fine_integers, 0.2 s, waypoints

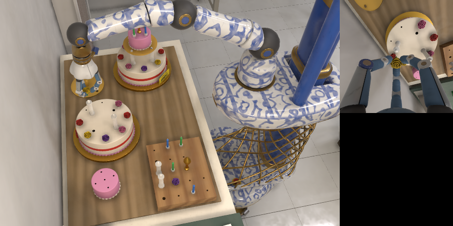R 707 -2 245, 9 0 -100, -50 86 -5, 20, tips 0 -18 146, 15 9 146, -15 9 146. Base. Camera 580 899 1217, -12 -60 -79, -98 19 0
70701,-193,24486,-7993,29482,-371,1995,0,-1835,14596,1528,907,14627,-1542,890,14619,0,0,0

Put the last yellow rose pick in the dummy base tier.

73056,-2366,20554,-10476,28510,-370,499,0,-565,13998,-76,-67,13706,28,-25,13724,11,7,0
